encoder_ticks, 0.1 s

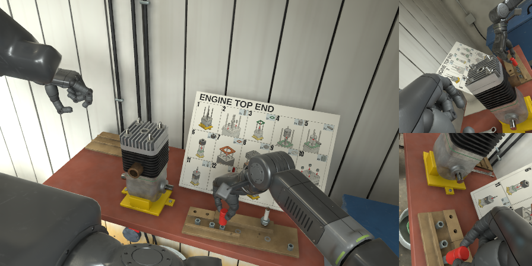R joints 75 76 -67 121 90 -57 -8, 432 -253 77, -2 -1 -100, 64 77 -2, 8, tips 15 30 124, 16 61 125, 7 45 63, -10 43 56, -22 41 51. L joints 110 66 -84 108 131 -53 -35, 469 162 262, 11 -36 -93, -29 88 -38, 17, tips 17 -24 106, 17 -69 108, 6 -43 74, -10 -41 66, -22 -39 60. Torso joints 185. Base. Camera -108 -326 633, 82 23 -52, 30 -95 5
2896,2911,1291,3423,3073,1401,1957,8,15,30,124,16,61,125,7,45,63,-10,43,56,-22,41,51,3301,2801,1098,3277,3534,1447,1644,17,17,-24,106,17,-69,108,6,-43,74,-10,-41,66,-22,-39,60,185,0,0,2048

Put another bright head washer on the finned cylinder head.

2902,2836,1286,3465,2987,1375,2088,0,17,44,120,18,48,121,7,45,63,-10,43,56,-21,41,51,3301,2801,1097,3277,3535,1447,1644,18,17,-24,106,17,-69,108,6,-43,74,-10,-41,66,-21,-39,60,185,0,0,2048
